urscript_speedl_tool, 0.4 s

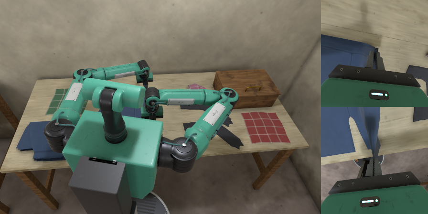R -14 942 734, 0 100 -1, 99 0 11, 2. L -68 1050 1163, 6 96 26, 99 -9 12, 7. Base. Camera 1169, 3 74 67, 100 -3 0

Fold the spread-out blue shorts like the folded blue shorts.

speedl(in_tool([0.000, 0.005, 0.001, 0.00, 0.00, 0.00]), a=5) # right
rq_move(255) # right
speedl(in_tool([-0.001, 0.003, 0.002, 0.01, 0.00, 0.00]), a=5) # left
rq_move(237) # left
set_base([-0.023, 0.082, 0.001])
